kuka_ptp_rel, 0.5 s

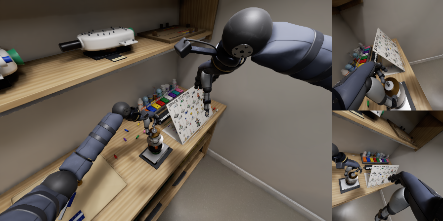R joints 106 42 -76 117 -104 97 -108, 492 -129 527, 0 0 -100, 100 0 0, 96, tips 15 -12 123, 21 106 124, 4 106 125, -13 107 122, -28 104 102. L joints 44 17 -36 77 54 -67 6, 621 41 232, -16 -31 -94, -86 51 -2, 55, tips 17 -5 121, 18 -96 124, 5 -56 109, -10 -40 66, -21 -39 59. Torso joints 875. Base. Head -2 41. Camera 135 -3 775, 76 -3 -65, -3 -100 0

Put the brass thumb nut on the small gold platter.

L: GRIP(95.6)
L: SET_thumb({thumb_x 0.8, thumb_y 7.1, thumb_z -0.8})
L: SET_index({index_x 3.5, index_y -1.6, index_z 0.1})
L: SET_middle({middle_x 1.1, middle_y -23.5, middle_z 3.6})
